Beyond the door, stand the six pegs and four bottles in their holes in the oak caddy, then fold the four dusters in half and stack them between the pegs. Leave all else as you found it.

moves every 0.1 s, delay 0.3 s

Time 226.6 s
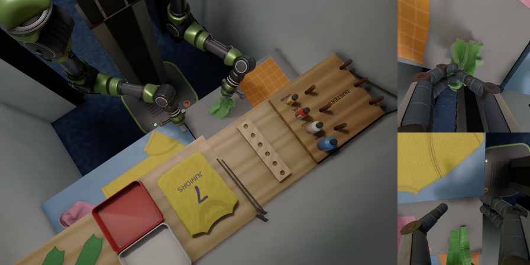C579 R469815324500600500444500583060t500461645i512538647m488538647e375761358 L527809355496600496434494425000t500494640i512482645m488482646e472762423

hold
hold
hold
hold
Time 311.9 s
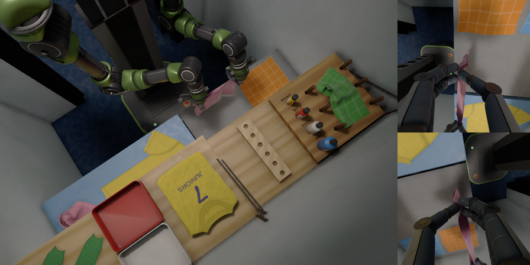C579 R491790344495600508453490588000t500486643i512499645m488502644e404761355 L534788368495600507553508415000t500498643i512483646m488484645e464760431

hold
L499500501
R501502498499500499500 L500503498
R503504495 L502507495
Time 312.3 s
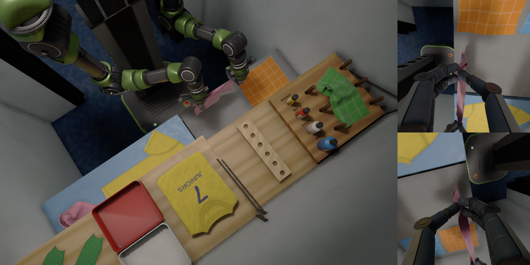C579 R491790344495600508453490588000t500486643i512499645m488502644e404761355 L534788368495600507553508415000t500498643i512483646m488484645e464760431

R506509490498500498500 L506512490499500499500
R509512486497500498500 L509515487498500498500
R510515483497500498500m500492496 L511517484497500498500
R512516482497500498500 L511517482497500498500
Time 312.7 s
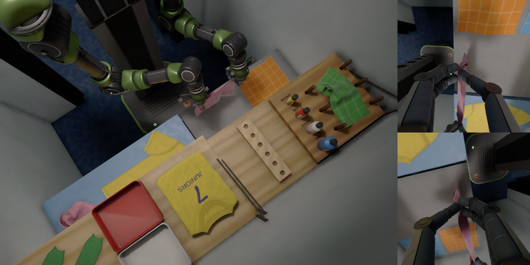C579 R492791343496600507453491588000t500486643i512499645m488502644e404761355 L534789367495600507553508415000t500498643i512483646m488484645e464760430

R512516482497500498500 L512517481497500498500
R512517481496500497500 L511517482497500498500
R511517482496500497500 L512517482497500497500
R510518483496500498500 L511518483496500497500
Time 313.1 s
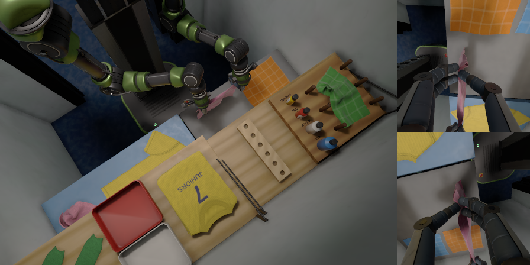C579 R496796338497600505453495588000t500486643i512499645m488502644e406760354 L538795362497600504553505415000t500498643i512483646m488484645e467761428

R510519483496500498500 L511519483
R510520483 L510519484496500498500
R511520483497500498500 L510519483496500498500
R511520484497500498500 L510520484496500498500
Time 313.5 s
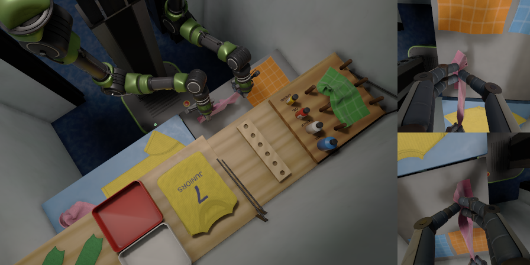C579 R500802332500600500453499588000t500486643i512499645m488502644e407760354 L542801356500600501553501415000t500498643i512483646m488484645e470761426

R511520484496500497500 L510520484497500497500
R510520484496500497500 L511520484497500497500
R510520484496500498500 L511519484497500497500
R510519484496500498500 L510519484496500498500
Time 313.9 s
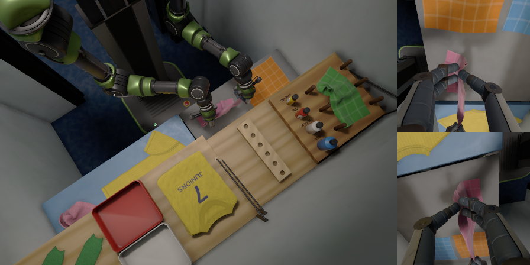C579 R504808326501600497453503588000t500486643i512499645m488502644e409760353 L546808350501600497553497415000t500498643i512483646m488484645e472762424

R511519483497500498500t500511495 L510519484496500498500
R511519483497500498500 L510520483496500498500
R510520483497500498500 L511520483497500498500
R510519484496500498500m500492497 L511519484497500498500
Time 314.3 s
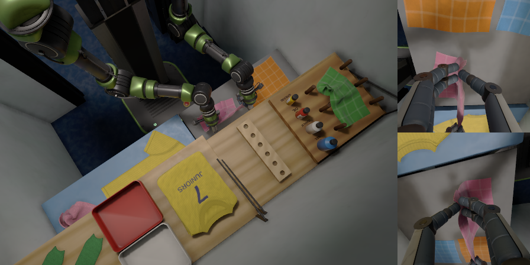C579 R508815320504600493453508588000t500486643i512499645m488502644e412759352 L550815345504600494553493415000t500498643i512483646m488484645e475762422

R508517487 L509516487497500498500
R506513490497500498500 L506513490
R503507494 L503507494
R501503497 L501503497499500499500
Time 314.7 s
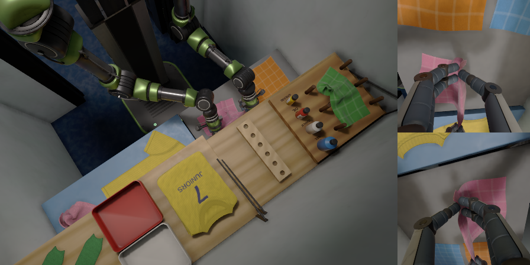C579 R512822315505599489453512588000t500486643i512499645m488502644e416758350 L554822339506599491553489416000t500498643i512483646m488484645e479762418

hold
hold
hold
R497499504 L497499504
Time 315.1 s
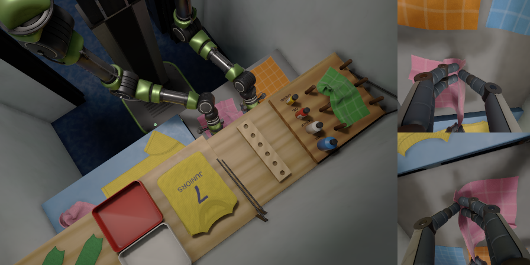C579 R513825312507599488454514587000t500485643i512499645m488501644e417757350 L556824337507599489552487416000t500498643i512483646m488484645e480762417

R494499508501500500500 L494499507
R490499514 L491499512
R486499518 L488499516501500500500
R485500520501500501500 L487500518
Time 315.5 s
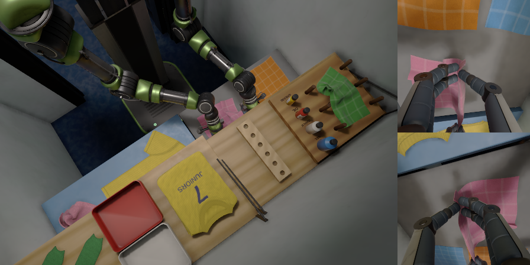C579 R513825313507599488454514587000t500485643i512499645m488501644e417758350 L555824338507599489552487416000t500498643i512483646m488484645e479762418

R484501521 L486502519
R485504520502500501500 L487504519501500501500
R485507520502501501500 L487507519502500501500
R486510519503500501500 L487510518502500501500
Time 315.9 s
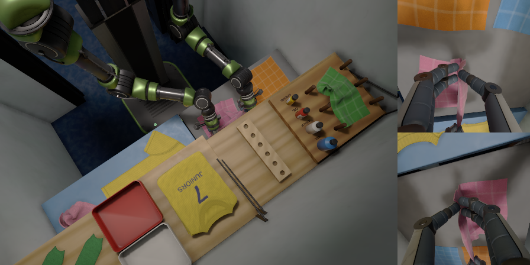C579 R509825319506599489453513588000t500485643i512499645m488501644e412759352 L551824343507599489552487416000t500498643i512483646m488484645e475762422

R486512519 L486512518502500501500
R487514518503500502500 L487514517502500502500
R488515517 L487515517503500502500
R489517515503500502500 L489517516
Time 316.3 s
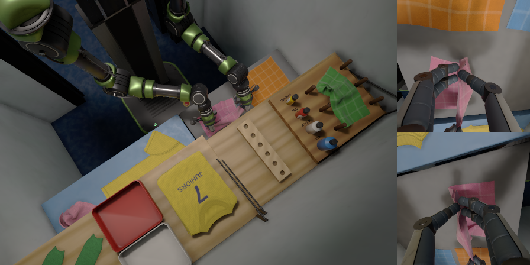C579 R504828326505599491453510588000t500485643i512499645m488501644e408760354 L547828349506599491553489416000t500498643i512483646m488484645e471761426

R489519514503500501500 L490519515503500501500
R491521513503500501500 L491521513503500501500
R492521511503500501500 L492521510
R494519508 L494519507502500501500
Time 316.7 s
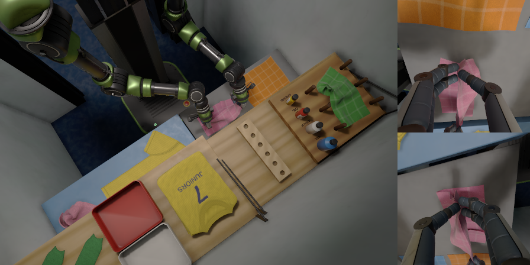C579 R500833331503600494453507588000t500485643i512499645m488501644e406760354 L543833354504600494553493415000t500498643i512483646m488484645e468761428

R496515505 L496515505
R497509503501500500500 L498509503501500501500
R498504501
hold
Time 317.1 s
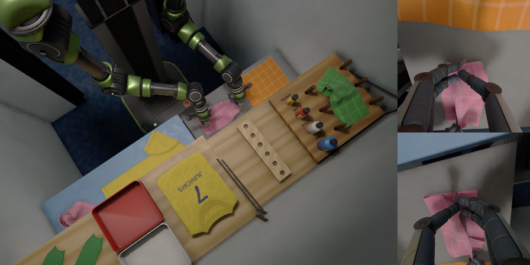C579 R498840334502600497453504588000t500485643i512499645m488501644e406760355 L541840357503600497553496415000t500498643i512483646m488484645e467761428

hold
R499500500
hold
R499501500 L499500500
R500502499501500501500 L499502499501500500500
R500505498 L500504498501500501500
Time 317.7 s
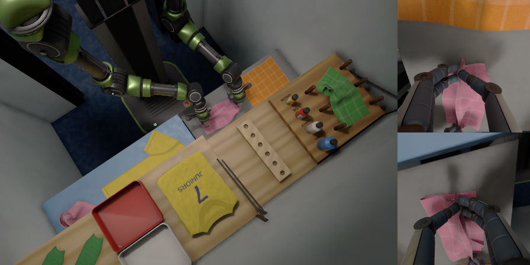C579 R498841334502600497453503588000t500485643i512499645m488501644e406760355 L541841358502600497553497415000t500498643i512483646m488484645e468761428

R500506498502500502500 L500505498502500501500t500489494
R500507498 L501505498502500502500
hold
R499503499501500501500
Lm500510497
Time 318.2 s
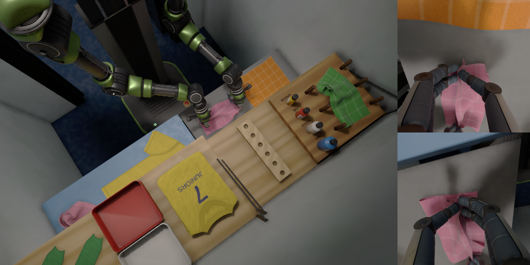C579 R499842334501600499453501588000t500486643i512499645m488501644e408760354 L541842357501600499553498415000t500498643i512483646m488484645e469761427

hold
hold
R499500500 Lt500489494
Li500511496
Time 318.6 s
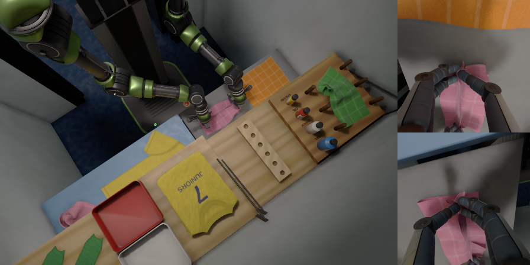C579 R499843333500600500453500588000t500486643i512499645m488501644e409760354 L541843357500600500553500415000t500497642i512484646m488484645e470761426

hold
hold
R499499500
hold
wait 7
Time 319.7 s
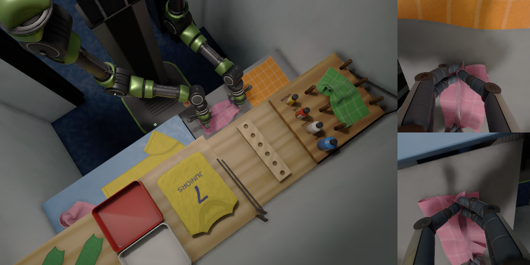C579 R499843333499600500453500588000t500486643i512499645m488501644e409760354 L542843357500600500553500415000t500497642i512484646m488484645e470761426

Rt500509497i500494497m500496498 Lt500493495i500509496m500508497
Rt500499500i500509501m500509501 Lt500509501i500501499m500500499
Rt500487502i500524502m500524503 Lt500526503i500491500m500490501
Rt500482503i500528502m500526503 Lt500531503i500486501m500487501
Ri500524501m500524501 Lt500524502m500488502
Rm500512500 Lm500494501
Rm500505500 Lt500504500
Li500499500
